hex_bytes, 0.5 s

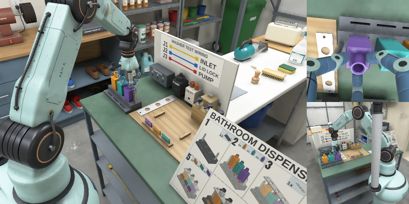R -110 553 908, -1 100 -1, -21 1 98, 30, tips 0 -24 146, 20 11 146, -20 11 145. Base. Camera 679, 0 59 81, 100 -1 0

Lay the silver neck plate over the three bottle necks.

7CC7FA6CC8008007E4B928007F3803800800800800800800800800800
